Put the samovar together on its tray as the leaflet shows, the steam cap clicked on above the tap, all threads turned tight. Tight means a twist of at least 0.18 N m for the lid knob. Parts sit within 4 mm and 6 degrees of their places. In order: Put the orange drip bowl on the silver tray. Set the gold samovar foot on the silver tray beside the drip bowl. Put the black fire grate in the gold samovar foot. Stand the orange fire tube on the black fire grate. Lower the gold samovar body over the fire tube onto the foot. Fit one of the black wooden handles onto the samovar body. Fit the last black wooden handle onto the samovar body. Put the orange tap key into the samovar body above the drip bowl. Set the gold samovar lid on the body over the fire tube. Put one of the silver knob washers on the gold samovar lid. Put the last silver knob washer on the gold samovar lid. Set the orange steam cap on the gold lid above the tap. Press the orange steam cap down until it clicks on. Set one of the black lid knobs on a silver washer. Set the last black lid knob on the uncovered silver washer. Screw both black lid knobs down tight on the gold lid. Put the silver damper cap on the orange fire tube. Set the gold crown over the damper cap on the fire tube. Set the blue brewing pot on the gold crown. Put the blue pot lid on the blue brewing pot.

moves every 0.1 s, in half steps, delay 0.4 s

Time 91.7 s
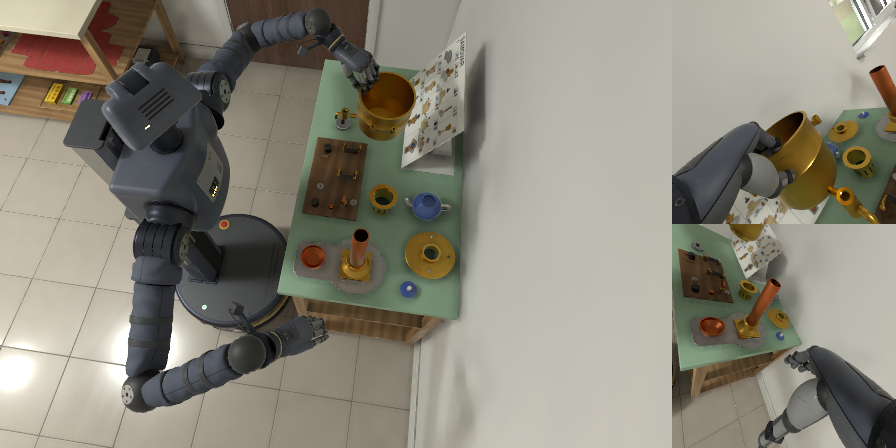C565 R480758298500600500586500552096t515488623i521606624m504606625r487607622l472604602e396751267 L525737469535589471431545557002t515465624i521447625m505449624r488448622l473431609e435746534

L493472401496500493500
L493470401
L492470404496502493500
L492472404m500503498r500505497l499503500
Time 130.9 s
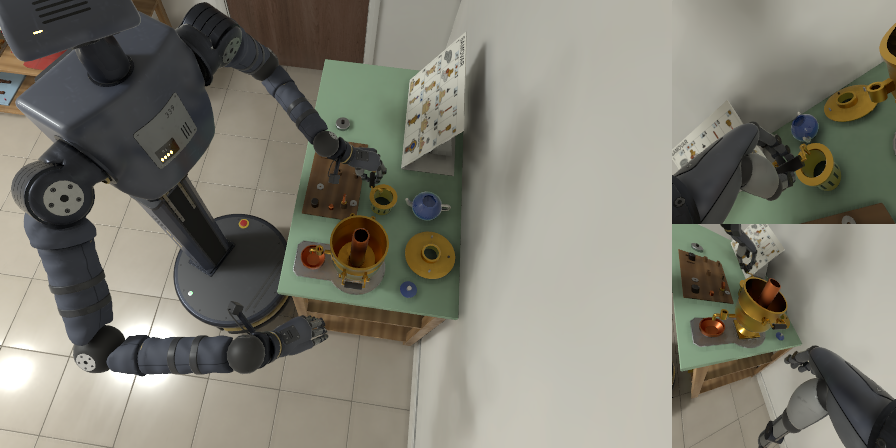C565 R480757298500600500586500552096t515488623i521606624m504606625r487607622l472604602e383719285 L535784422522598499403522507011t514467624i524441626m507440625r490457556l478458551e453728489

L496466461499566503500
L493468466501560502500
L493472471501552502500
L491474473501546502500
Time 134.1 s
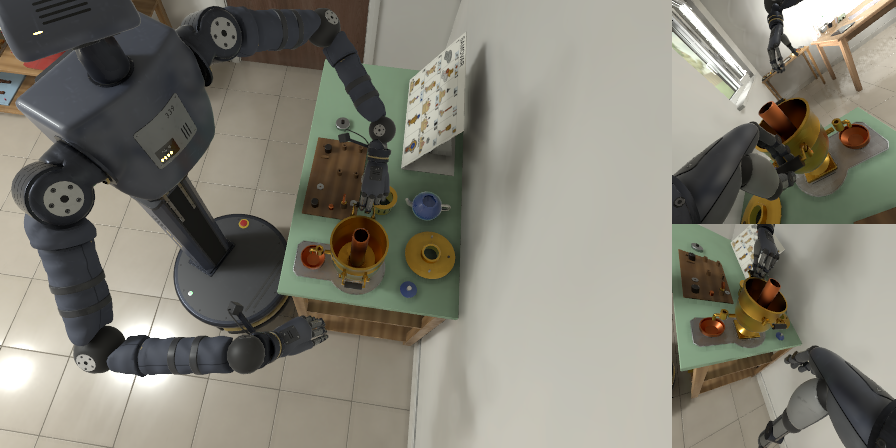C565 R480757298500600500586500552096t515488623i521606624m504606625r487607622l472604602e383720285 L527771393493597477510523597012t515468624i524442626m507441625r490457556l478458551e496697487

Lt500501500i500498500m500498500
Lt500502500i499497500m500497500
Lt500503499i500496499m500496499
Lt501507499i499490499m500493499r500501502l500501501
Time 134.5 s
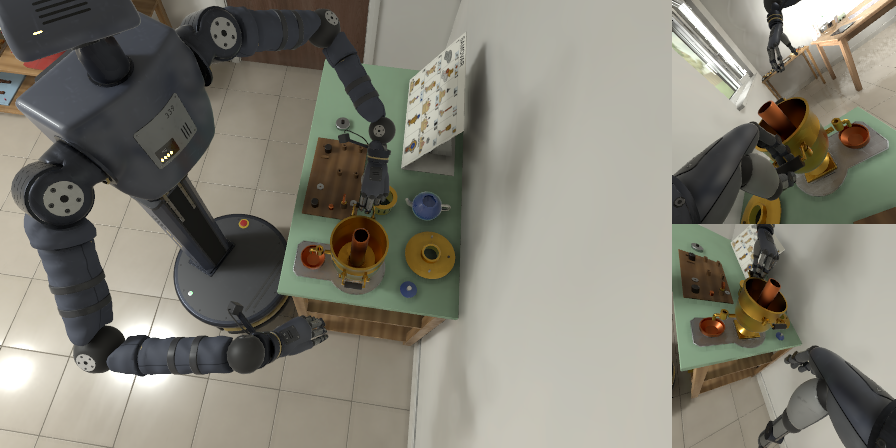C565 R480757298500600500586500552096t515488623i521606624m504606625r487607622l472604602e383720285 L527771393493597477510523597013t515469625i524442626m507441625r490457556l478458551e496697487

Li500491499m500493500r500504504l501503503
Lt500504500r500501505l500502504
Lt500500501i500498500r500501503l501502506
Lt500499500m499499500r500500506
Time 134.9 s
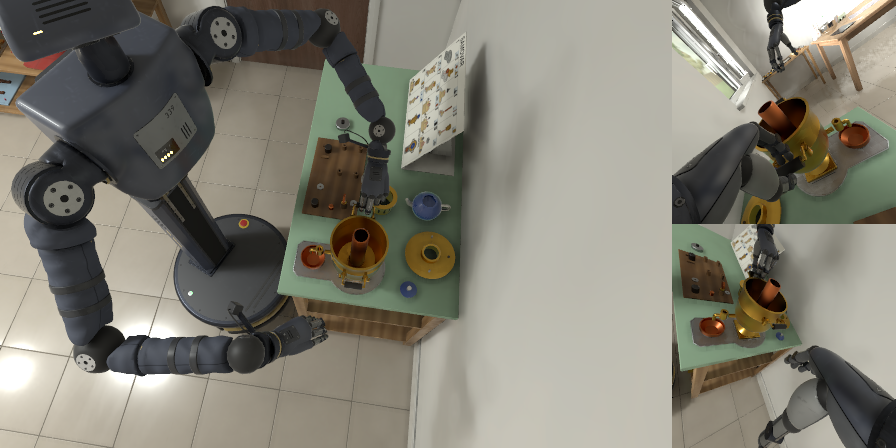C565 R480757298500600500586500552096t515488623i521606624m504606625r487607622l472604602e383720285 L527771393493597477510523597019t514472625i524438626m507437625r490457556l478458551e496697487

L500492500l501500504
L500476500r500501505l500500502
L500464500r500500502l500500502
L501462502
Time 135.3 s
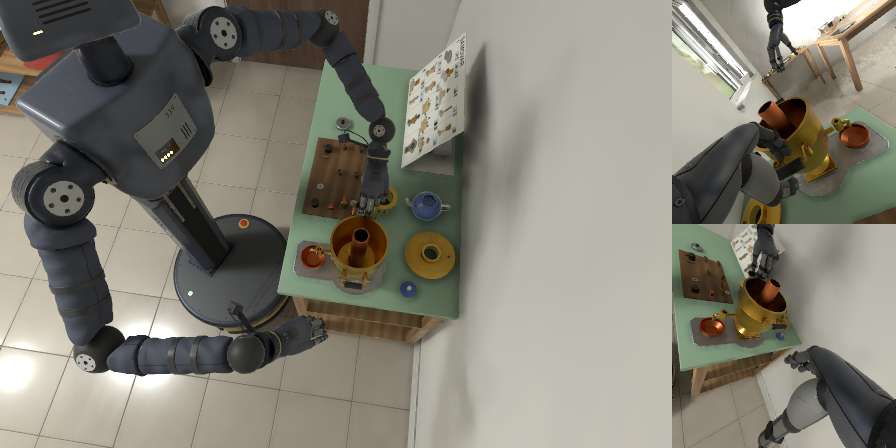C565 R480757298500600500586500552096t515488623i521606624m504606625r487607622l472604602e383720285 L527771393493597477510523597031t515476625i523430625m507431625r490459561l478461557e496697487

L500472500
L500488500
hold
hold
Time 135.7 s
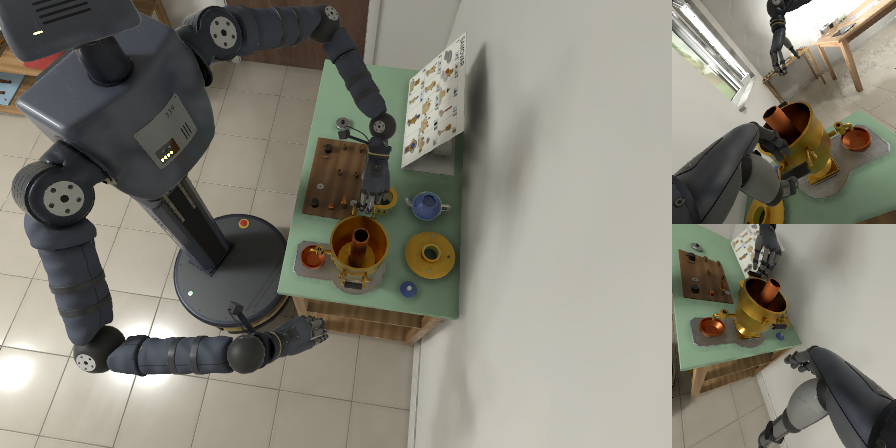C565 R480757298500600500586500552096t515488623i521606624m504606625r487607622l472604602e383720285 L527766393493597477510523597030t515476624i523430625m506431625r490460566l478461559e496695488

hold
Lt500504501i500495501m500504498
Lt500515502i498483502m499516487
Lt500525501i496472500m499523470
Lt500528499i493474498m500519460
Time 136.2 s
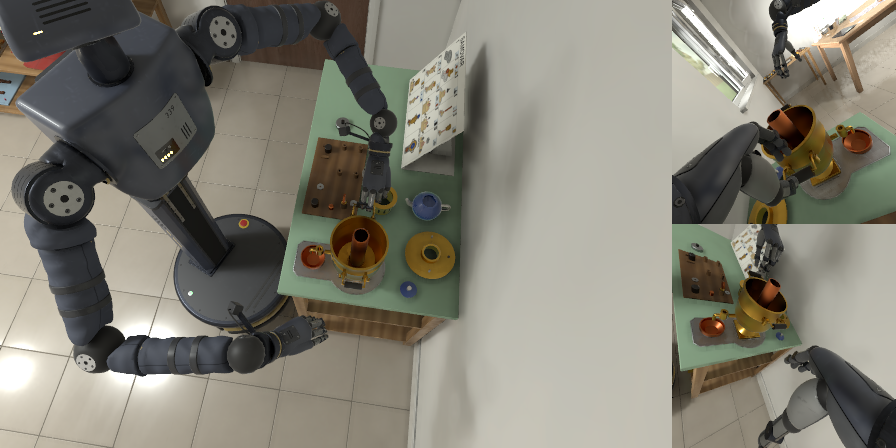C565 R480757298500600500586500552096t515488623i521606624m504606625r487607622l472604602e383720285 L527763393493597477510523597030t515476624i523430625m506431625r490460566l478461560e496693489

Lt500523497i494481496m501509465
Lt500514497i496490497m501503483
Lm501502493
Lm500501496
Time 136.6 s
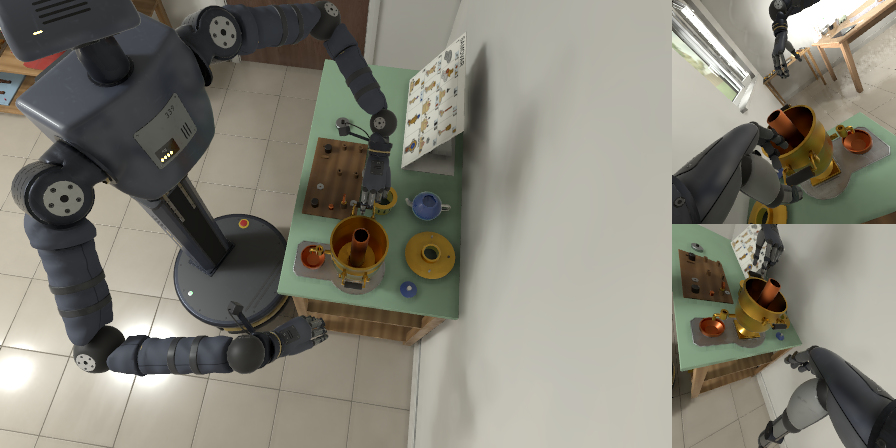C565 R480757298500600500586500552096t515488623i521606624m504606625r487607622l472604602e383720285 L527763393493597477510523597054t515498626i520404626m505454596r490460566l478461560e496693489

Lt500501500m500500496
hold
hold
hold
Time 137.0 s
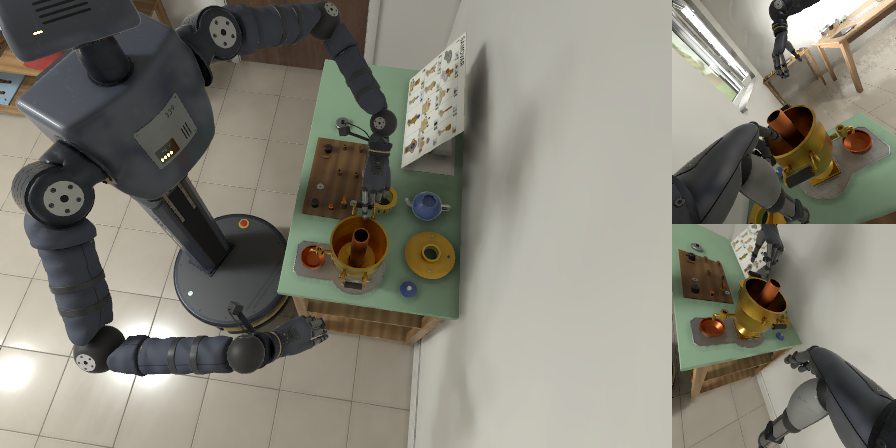C565 R480757298500600500586500552096t515488623i521606624m504606625r487607622l472604602e383720285 L527763393493597477510523597071t515512623i516395623m506457578r490460566l478461560e496693489

Le490518501
Le481532500
L498500501e479538499
Le478538497
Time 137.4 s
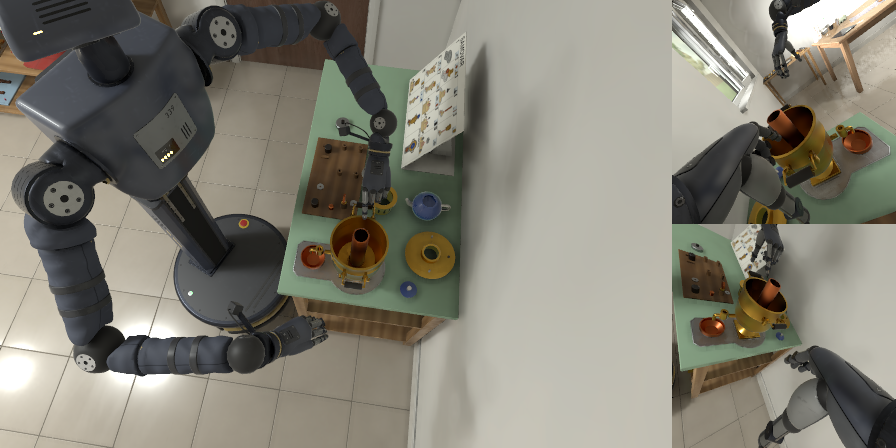C565 R480757298500600500586500552096t515488623i521606624m504606625r487607622l472604602e383720285 L527763393493597477510523597072t515512623i516395623m506456575r490460566l478461560e496693489

Le475542495
Le474544492
Le473546490
Le472546486
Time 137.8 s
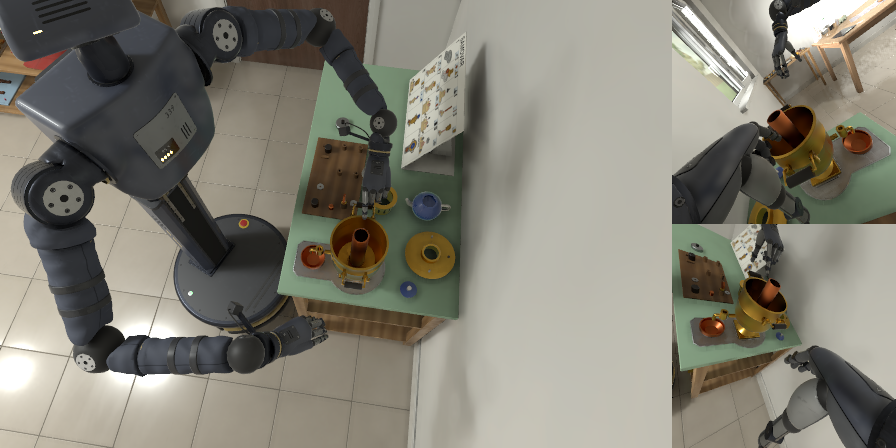C565 R480757298500600500586500552096t515488623i521606624m504606625r487607622l472604602e383719285 L527763393493597477510523597072t515512623i516395623m506456575r490460566l478461560e492701489

Le470548480
Le469550476
Le468550473
hold
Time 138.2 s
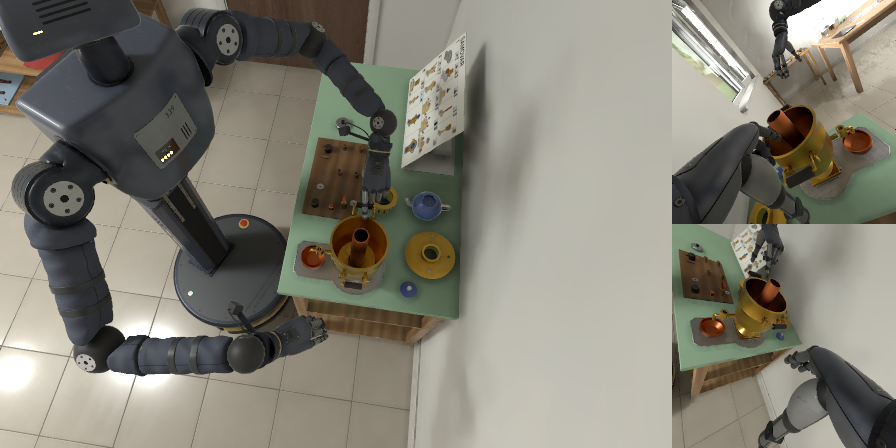C565 R480758298500600500586500552096t515488623i521606624m504606625r487607622l472604602e383720285 L527763393493597477510523597072t515512623i516395623m506456575r490460566l478461560e486711487

Le492512490
hold
hold
hold
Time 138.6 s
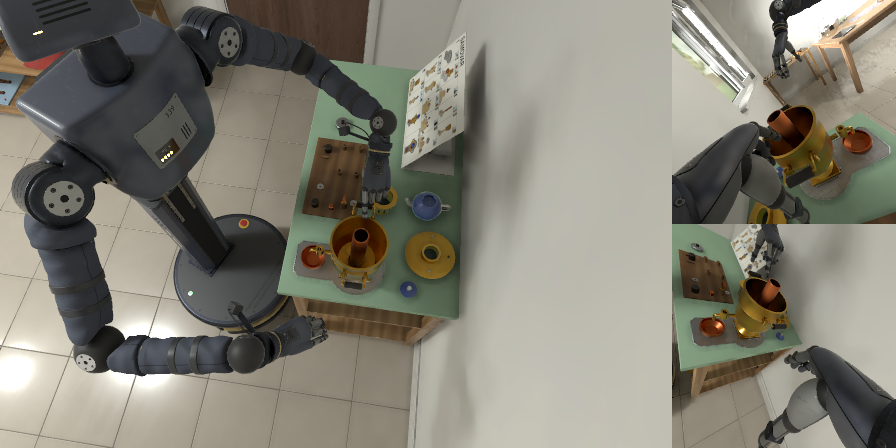C565 R480757298500600500586500552096t515488623i521606624m504606625r487607622l472604602e383720285 L526763393493597477510524597072t515512623i516395623m506456575r490460566l478461560e480720483

hold
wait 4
L481500532505500490500t500493501i499514502
L462502563507500477500t500488501i499519502
L449512582508500468500t500488501
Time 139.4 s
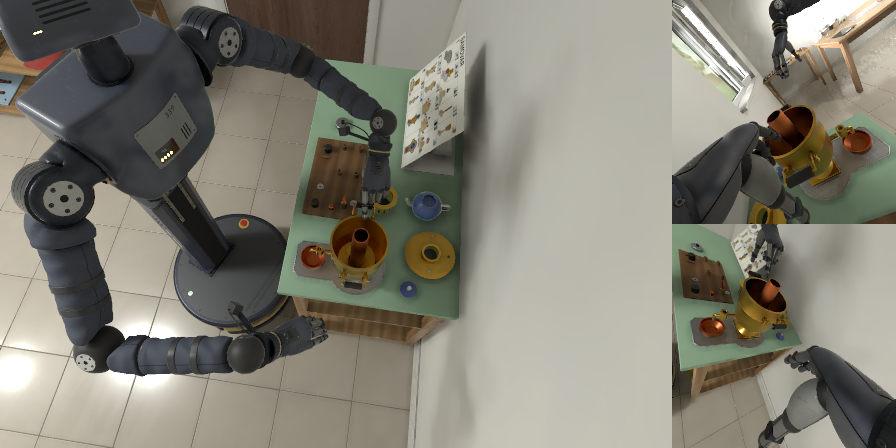C565 R480757298500600500586500552096t515488623i521606624m504606625r487607622l472604602e383719285 L527763393493597477510523597072t515512623i516395623m506456575r490460566l478461560e479720482

L445528583511500463500t500487500i500512500
L455562563510500461500t500488500i500505500
L471594539511500463500t500488500i500505500
L479610526512500465500t500496500i500504500
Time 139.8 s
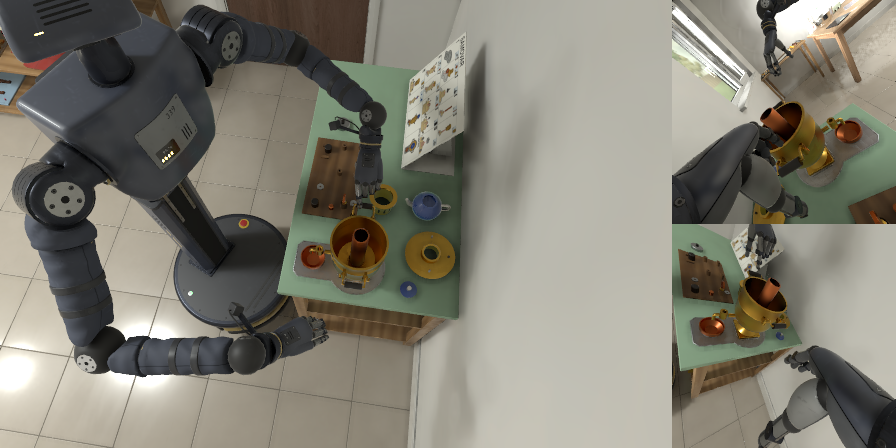C565 R480758298500600500586500552096t515488623i521606624m504606625r487607622l472604602e383720285 L522764402505598481512519598055t515503624i515410625m506456575r490460566l478461560e475717490

L482608523510500465500t500489500i501514499m500500498r500500498l501500498
L485590518507500477500t500499500i500502500m500500499r499500500l501500500e455534483
L490566509504500488500t501488499i501510499m500500498r500500499l500500499e475528481
L497538503t500502500i500494500m500500501r500500501l500500501e492516488
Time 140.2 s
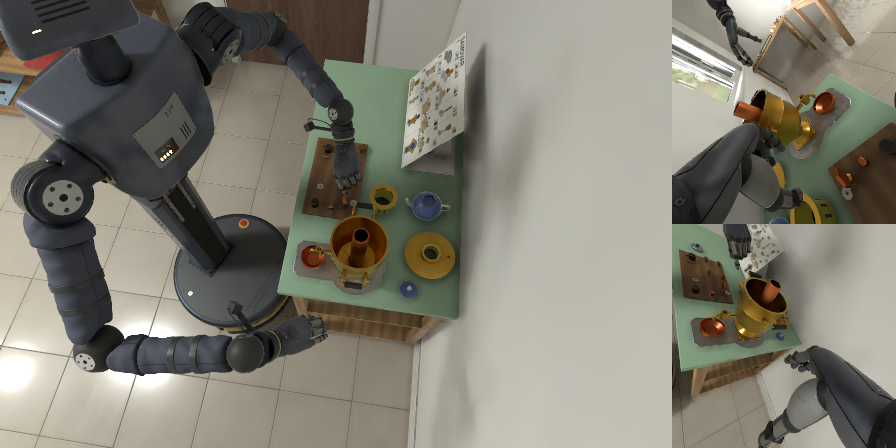C565 R480757298500600500586500552096t515488623i521606624m504606625r487607622l472604602e383720285 L515779415532594489516507599037t515490624i515418625m506456575r490460566l478461560e460713503

L500516500499500498500e499506496
hold
hold
hold
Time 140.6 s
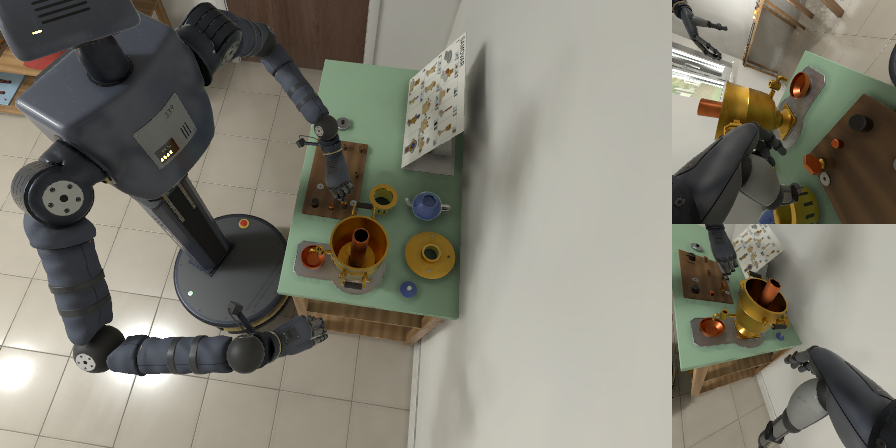C565 R480757298500600500586500552096t515488623i521606624m504606625r487607622l472604602e383720285 L513797418546588493516500599025t516481624i516427625m506456573r490460565l479461559e451720499

hold
hold
hold
L497516499500502500500
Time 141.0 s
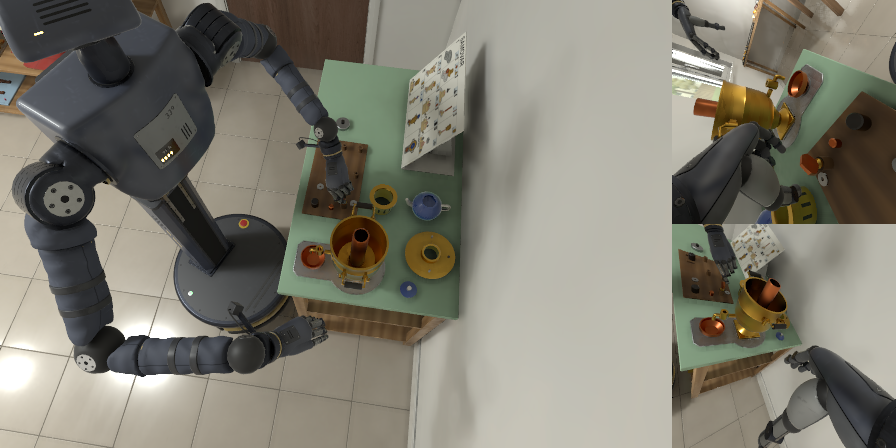C565 R480757298500600500586500552096t515488623i521606624m504606625r487607622l472604602e383720285 L513797418546588492516500599033t515486624i515420625m506456574r490460566l479461559e451720500

L495530497
L496538499500502500500
L497538499
L498532501
L500520500
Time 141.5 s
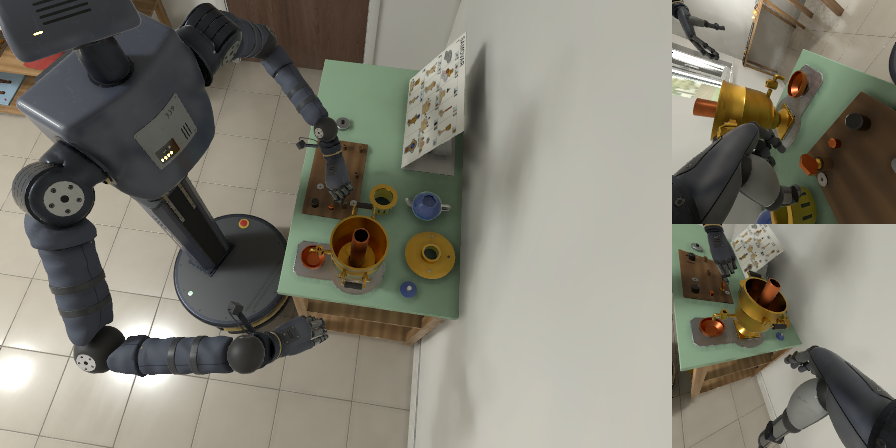C565 R480757298500600500586500552096t515488623i521606624m504606625r487607622l472604602e383720285 L512799418546588492517500599033t515486624i515420625m506456574r490460566l479461559e451721499

L500510500
hold
hold
Lt500495500i500504500
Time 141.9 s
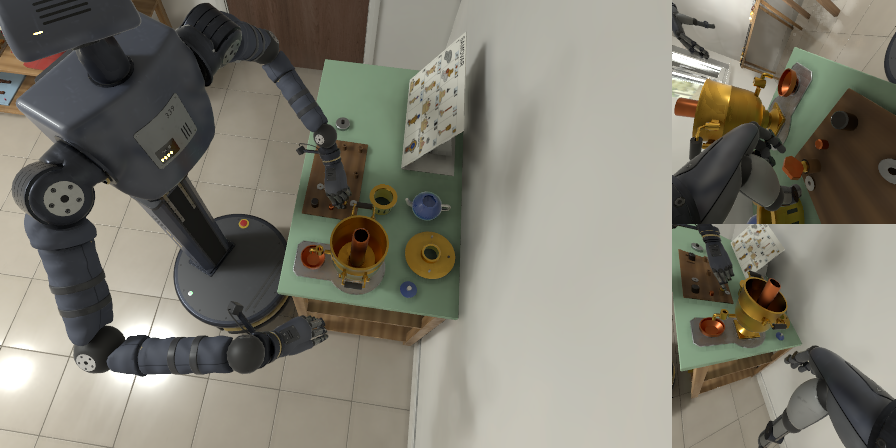C565 R480757298500600500586500552096t515488623i521606624m504606625r487607622l472604602e383720285 L512807417546588492518500598033t515486624i515420625m506456574r490460566l479461559e452723496

Lt500487500i500512500
hold
Lt500498500i500501500
Lt500496499i500504499m500500499r500500499l500500499
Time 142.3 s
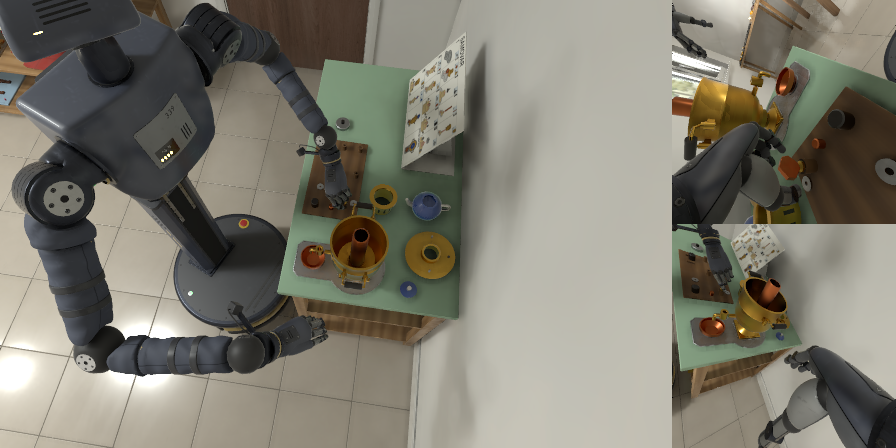C565 R480757298500600500586500552096t515488623i521606624m504606625r487607622l472604602e383720285 L512807417546588492518500598032t515486624i515421625m506456574r490460566l479461559e453723496

Lt501490498i501510498m500500497r500500497l501500497
L498498501t501485496i501515497
L498484501t501486497m500500497r500500497
L499468498t501486497m500500497r500500497l501500497
L498450492m500500497e486492509
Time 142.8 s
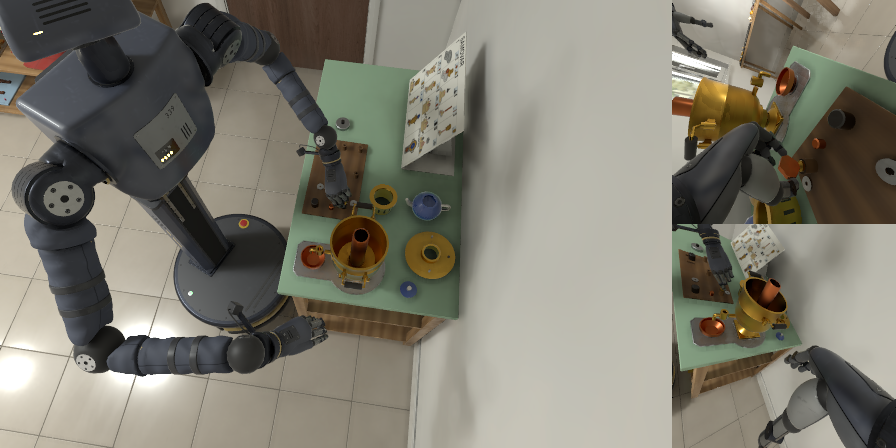C565 R480757298500600500586500552096t515488623i521606624m504606625r487607622l472604602e383720285 L512807417546588492518500598021t515478625i515428625m506456574r490460566l479461559e453723496

L492434482m500500497r500500497
L483416461501500502500i502513497m500500497r500500497l500500498
L477404442
L471406425503498501500m500500497r500499498l500499498e476538464
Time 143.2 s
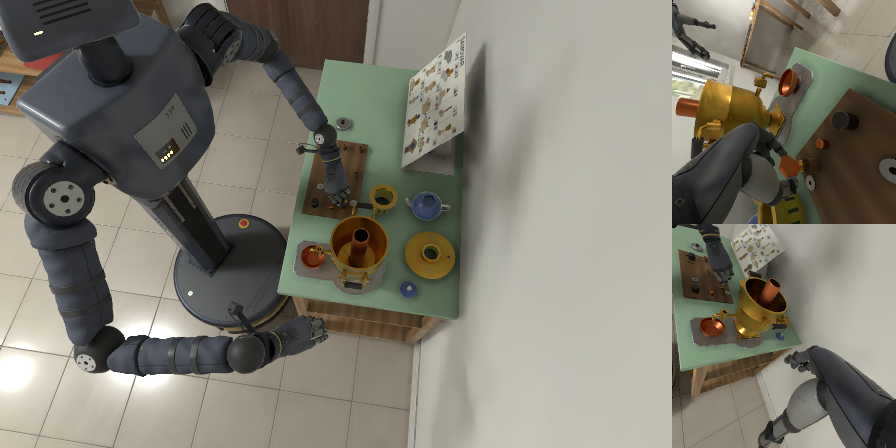C565 R480757298500600500586500552096t515488623i521606624m504606625r487607622l472604602e383720285 L512803417546588492518500598018t515476624i515430625m506456570r490460562l479461555e451721498

L467420412e479554442
L462448397e482562420
L456476386501498502500m500499498r499499499l500499499e483564402
L455492380e481560390
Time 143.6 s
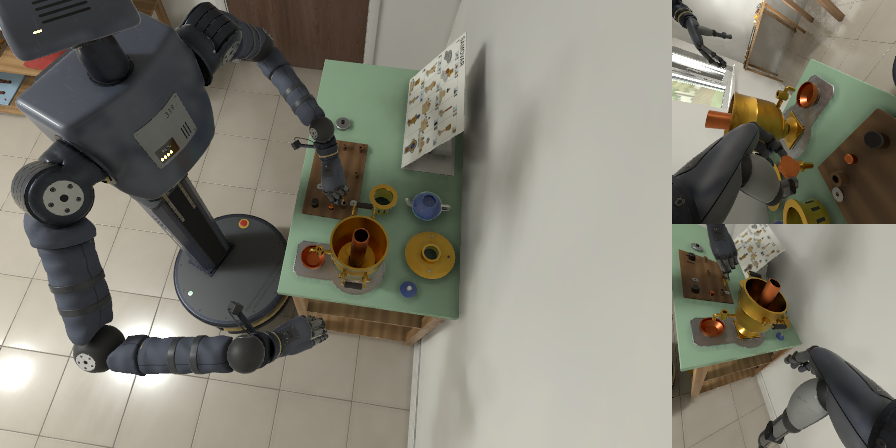C565 R480757298500600500586500552096t515488623i521606624m504606625r487607622l472604602e383719285 L508787410546589492518500598018t515476624i515430625m506456566r490460559l479461553e448722498

L456500386e480550393
L465514413t500486497r500499499l500499499
L476526445
L488520475
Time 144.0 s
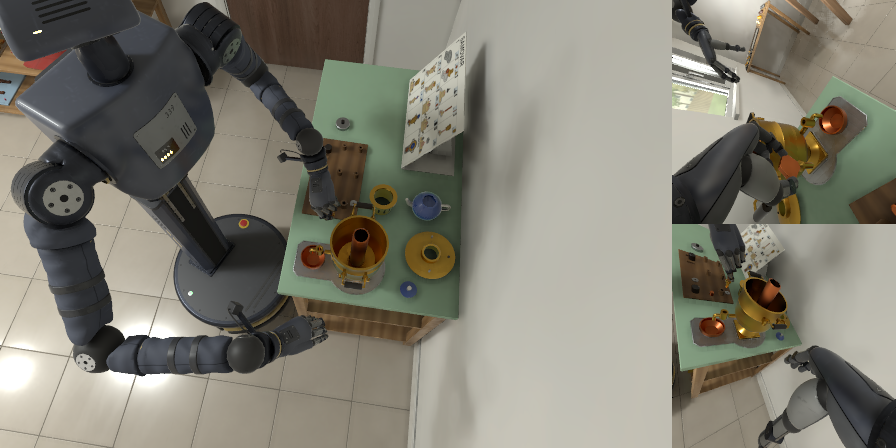C565 R480757298500600500586500552096t515488623i521606624m504606625r487607622l472604602e383719285 L500775388545589494516499599018t515476624i515430625m506456564r490459558l479460552e443735481

L496508493
L500502500
hold
hold
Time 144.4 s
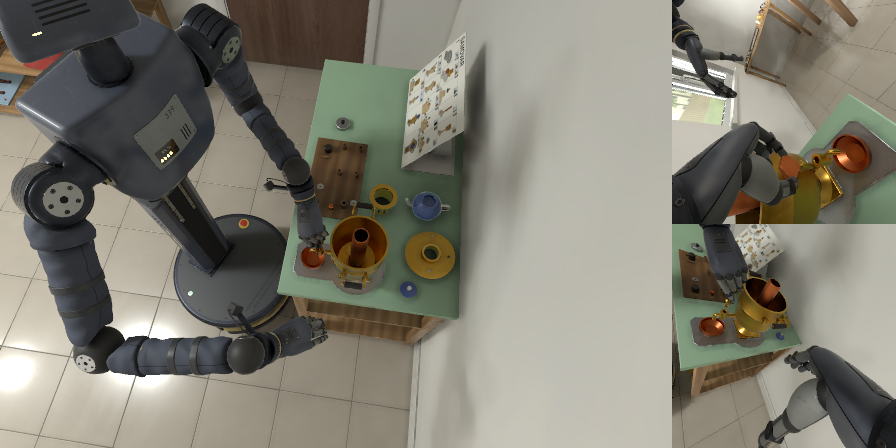C565 R480758297500600500586500552096t515488623i521606624m504606625r487607622l472604602e383720285 L493778369545589494516498599018t515476624i515430625m506455563r490458556l478458551e439743463

hold
hold
hold
L499508503497498499500
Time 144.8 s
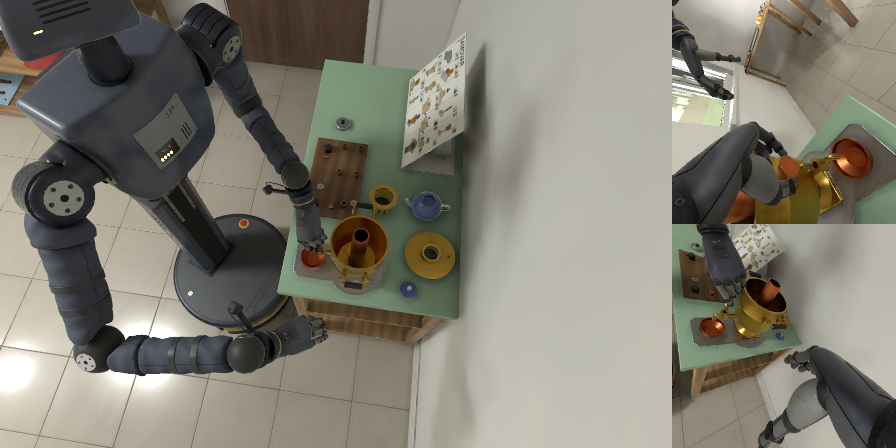C565 R480757298500600500586500552096t515488623i521606624m504606625r487607622l472604602e383720285 L492779368545589494516499599018t514476624i515430625m506455563r490458556l478458551e439743462

L497516503496498499500
L497524503496500499500
L499530503
L500530500
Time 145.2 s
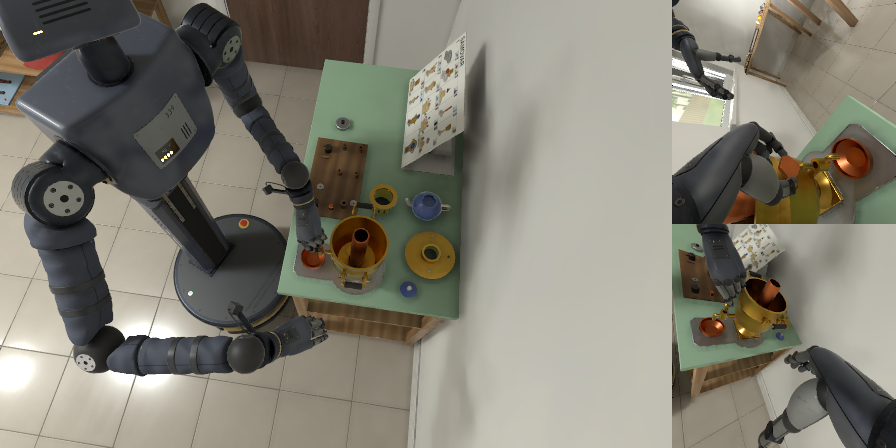C565 R480757298500600500586500552096t515488623i521606624m504606625r487607622l472604602e383720285 L492779368545589493516500599018t514476624i515430625m506455563r490458556l478458551e438743463

L500522500
L500512500
hold
hold
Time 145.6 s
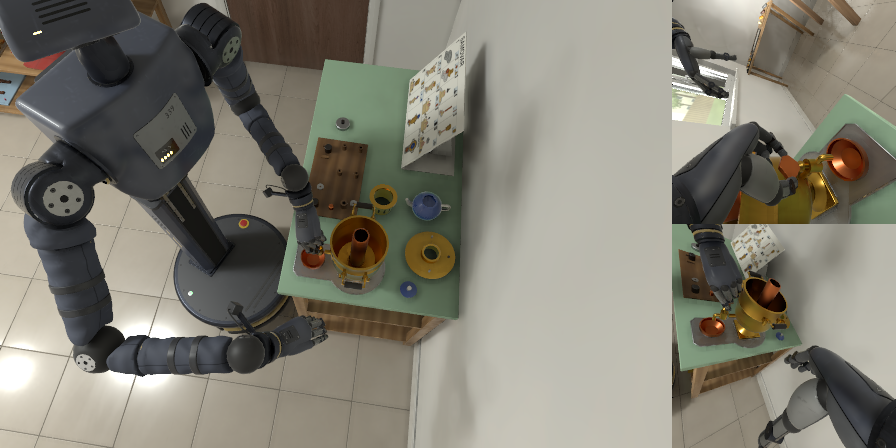C565 R480757298500600500586500552096t515488623i521606624m504606625r487607622l472604602e383720285 L492785368545589492516501599018t514476624i515430625m506455563r490458556l478458551e438742464

Lt501493499i501507499
Lt501500500i500501500
Lt500501500i500498500
Lt500503500i500497500
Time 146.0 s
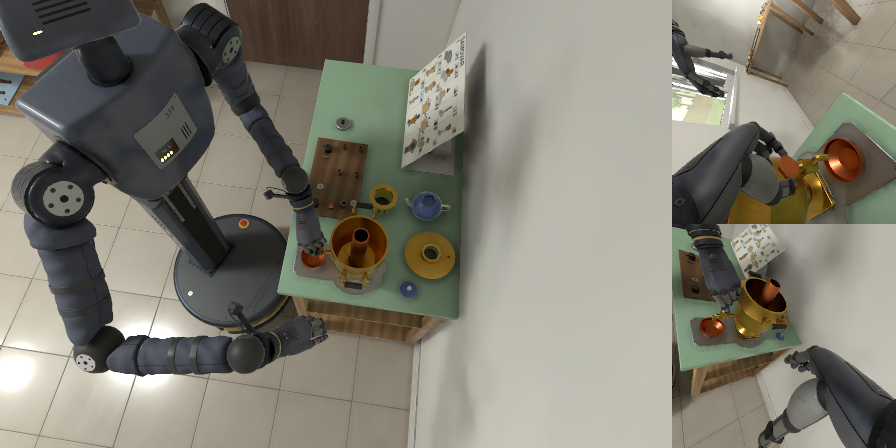C565 R480757298500600500586500552096t515488623i521606624m504606625r487607622l472604602e383720285 L492787368545589491516502599019t514476624i515430625m506455563r490458556l478458551e437742464

Lt500503500i500496500
Lt501509500i500493500m500501503r500501502l500501501
Lt501507500m500500506l501503503
Lm500500506r500501506l501502505
Li500499500m500500506r500501504l500501504
Lm500501505
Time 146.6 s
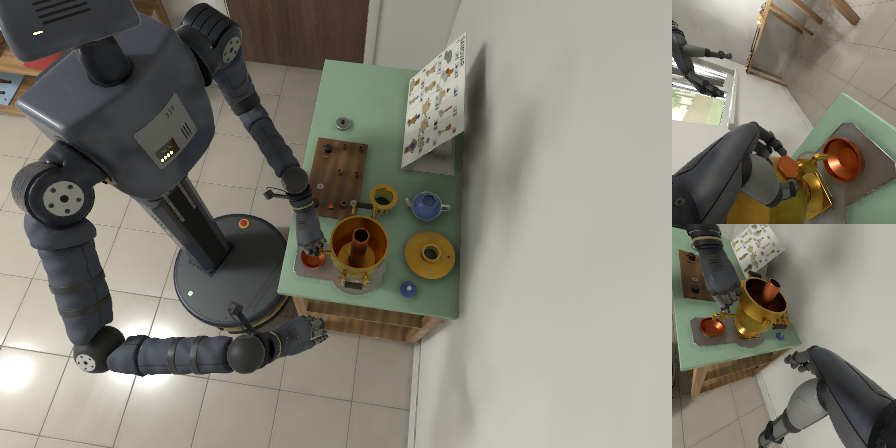C565 R480757298500600500586500552096t515488623i521606624m504606625r487607622l472604602e383720285 L492787368545589492516501599026t514481624i515425625m506455563r490458557l478458551e437742464

Lm500501504r500500502l500500503
Lm500500503r500500502l500499503
L500486500r500500502l501500502
L500464500r500500502l501500502
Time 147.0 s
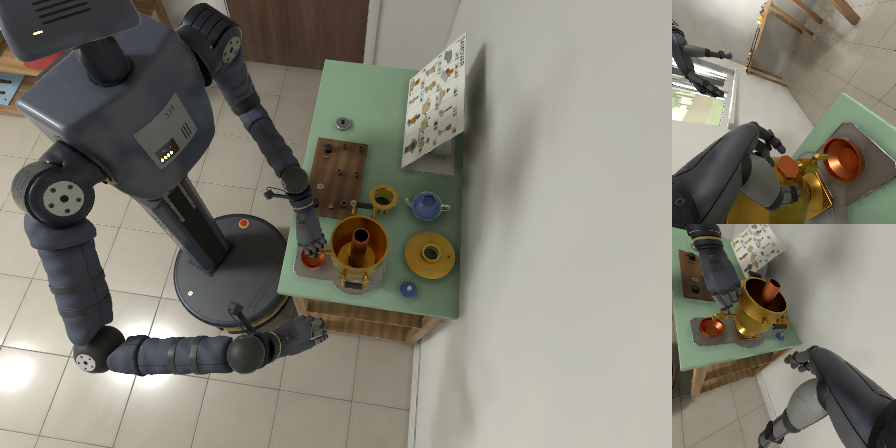C565 R480757298500600500586500552096t515488623i521606624m504606625r487607622l472604602e383720285 L492787368545589492516501599032t514485624i515421625m506456570r490460562l478461555e437742464

L500452500r500500502
L500450500r500500502e500502494
L500462500
L500482500
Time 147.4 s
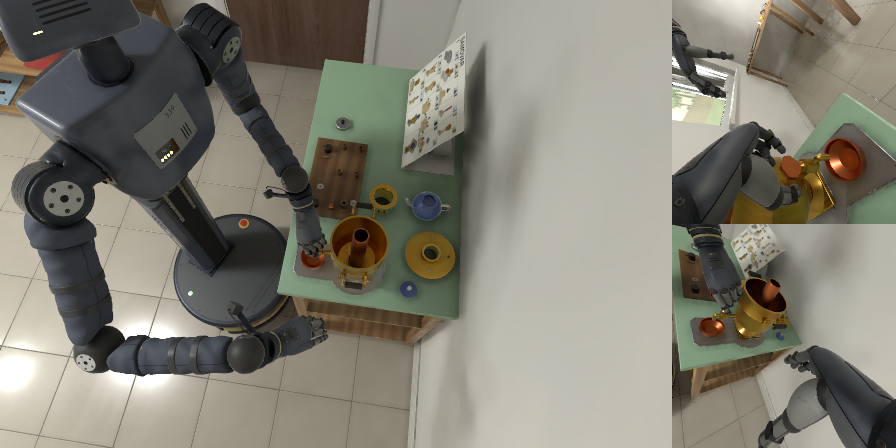C565 R480757298500600500586500552096t515488623i521606624m504606625r487607622l472604602e383720285 L492783368545589491516502599032t515486624i515421625m506456574r490460564l479461559e438742464

L500496500
hold
hold
B500500496
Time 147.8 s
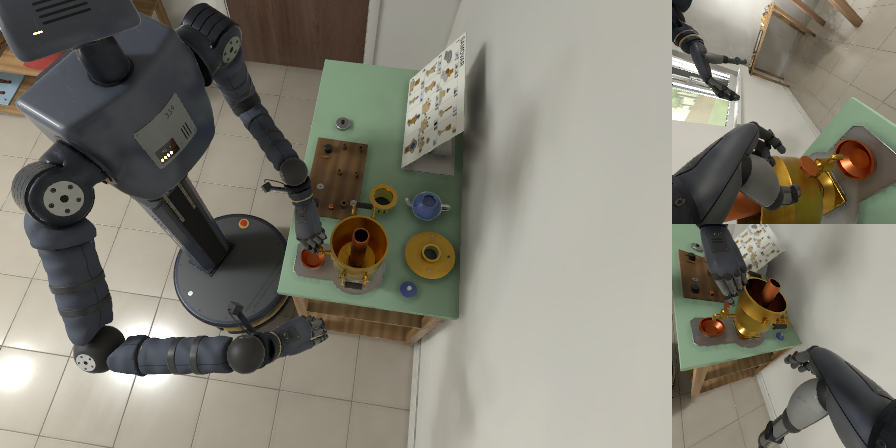C565 R480757298500600500586500552096t515488623i521606624m504606625r487607622l472604602e383720285 L492775368545589491516502599032t515486624i515421625m506456574r490460566l479461560e438743464

B500500485
B500500468
R497500499 B500500452
R495500497 L497500497 B500500441
B500500434
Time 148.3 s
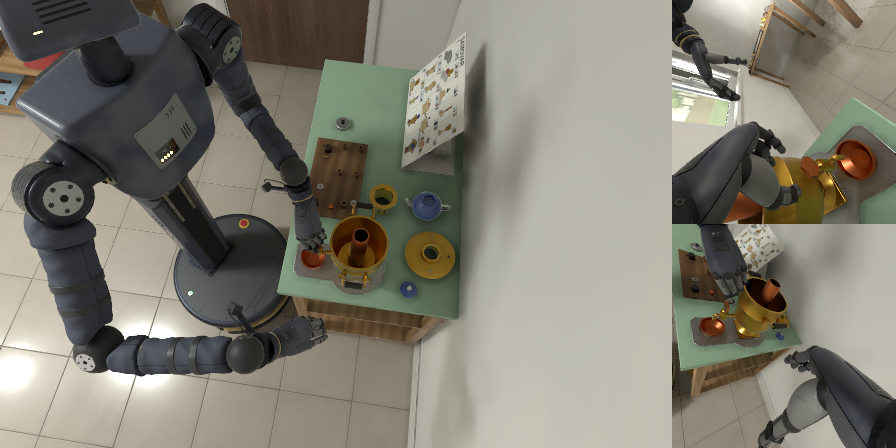C565 R478757296500600500587500550096t515488623i521606624m504606625r487607622l472604602e381720286 L491776367545589491517502599032t515486624i515421625m506456574r490460566l479461560e439743463

R497500499 B500500431
B500500434
B500500441
B500500452
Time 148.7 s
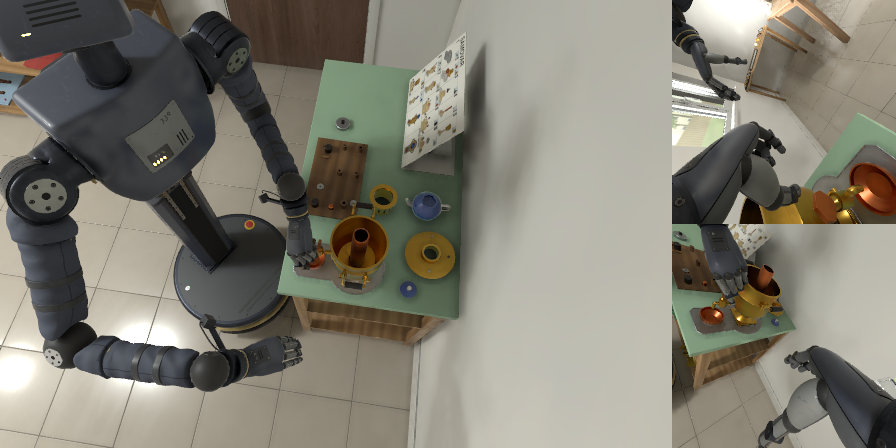C565 R459757283500600500594500535096t515488623i521606624m504606625r487607622l472604602e361720289 L484776350543589483533501594032t515486624i515421625m506456574r490460566l479461560e448743454

B500500466
R503500501 B500500483
L503500501
R505500503
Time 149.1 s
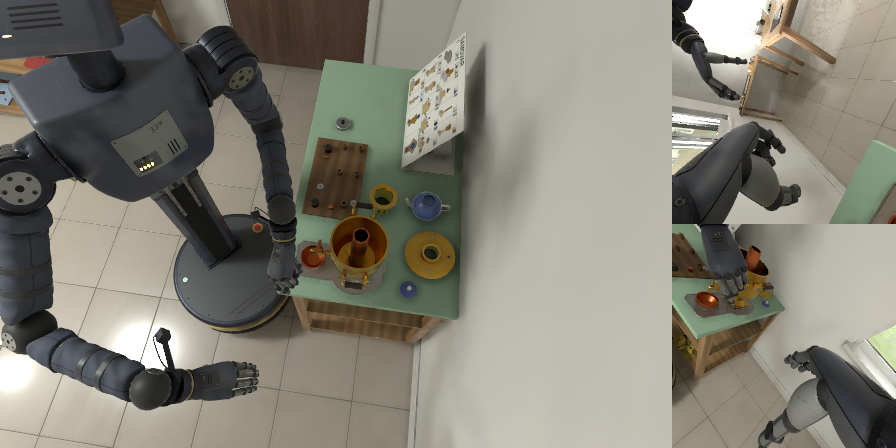C565 R436758273500600500598500518096t515488623i521606624m504606625r487607622l472604602e341720296 L473776334539589476550501587032t515486624i515421625m506456574r490460566l479461560e457743443

hold
hold
hold
hold
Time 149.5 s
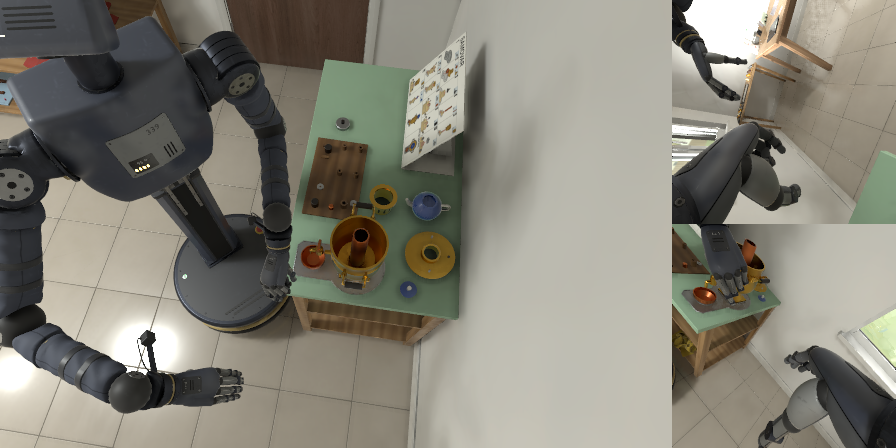C565 R432758272500600500599500514096t515488623i521606624m504606625r487607622l472604602e338720298 L471776332539589475552501585032t515486624i515421625m506456574r490460566l479461560e458743441

R500512500e500512500 L500512500e500512500
R500528500e500528500 L500528500e500528500
R501542502e501540502 L500542500e500540500
R500548500e501544502 L500550500e501542502
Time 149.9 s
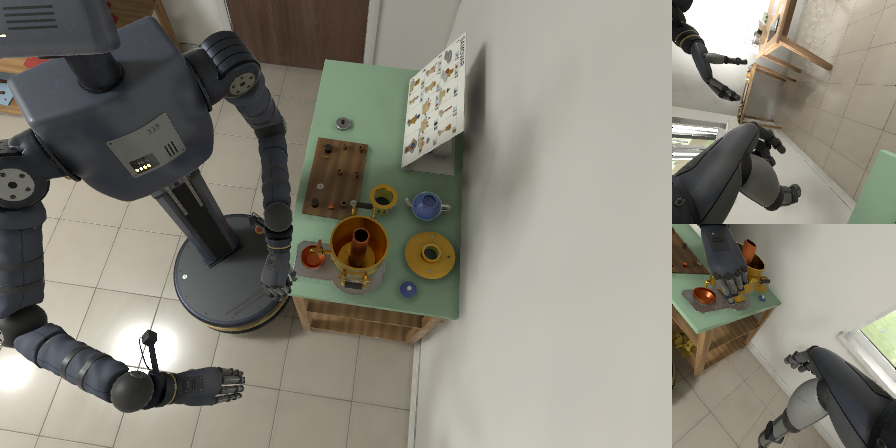C565 R433758272500600500599500515096t515488623i521606624m504606625r487607622l472604602e338720298 L471776332539589475552501585032t515486624i515421625m506456574r490460566l479461560e458743441

R500550500e501544502 L500550500e499542503
R500544500e500542500 L500542500e500542500
R500528500e499538496 L500528500e499542498
R500510500 Le501526497
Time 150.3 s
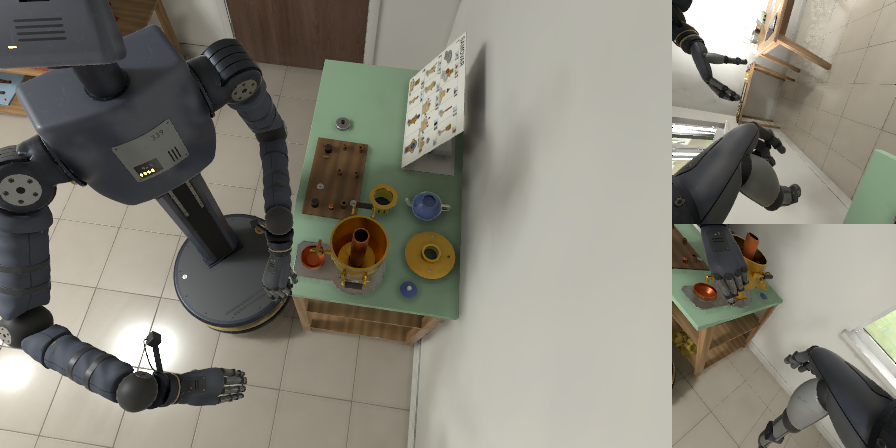C565 R433765272500600500599500515096t515488623i521606624m504606625r487607622l472604602e338725298 L471783332539589475552502585032t515486624i515421625m506456574r490460566l479461560e458748441

hold
hold
hold
hold
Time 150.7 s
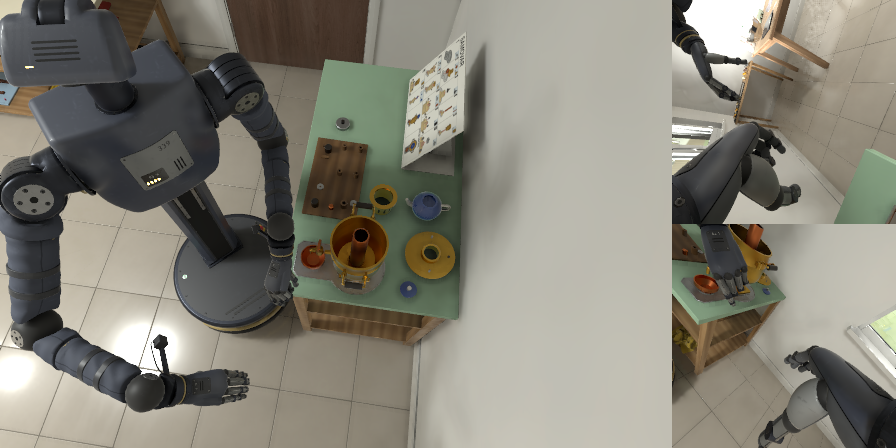C565 R433773272500600500599500515096t515488623i521606624m504606625r487607622l472604602e338735298 L471791332538589475552502585032t515486624i515421625m506456574r490460566l479461560e458758441

hold
Lt500503500i501495501m500500505r500500502
Lt500512501i502487501m499495523r500503513l501503506
Lt500520500i505478500m498472544r498486542l500499528
Lt501520499i505479498m497449545r495453553l496473547
Lt501516498i504487498m498444528r497439541l492438537
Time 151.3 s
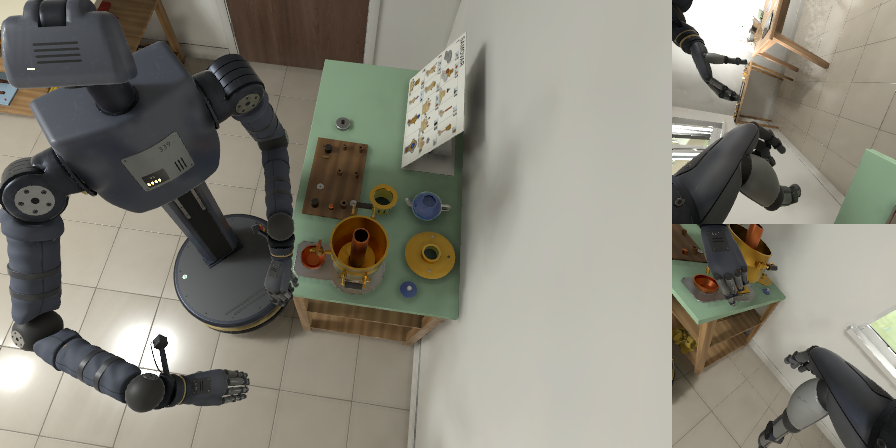C565 R433772272500600500599500515096t515488623i521606624m504606625r487607622l472604602e338735298 L471791332539589475552501585032t515486624i515421625m506456574r490460566l479461560e458758441

Lm501462507r499447516l492438516
Lm501482499r501475501l496462497
Lr501488498l500485494
Li500499500e507498502
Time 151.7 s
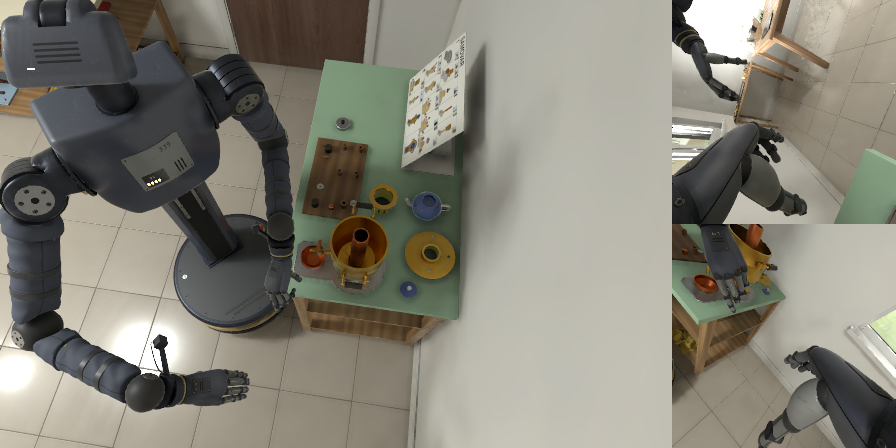C565 R433772272500600500599500515096t515488623i521606624m504606625r487607622l472604602e338735298 L471791332539589475552501585081t515506624i520397625m503422623r487436617l478451599e458758441

Lr500496499e540492506
Le572484508
Le583478504
Le582474500
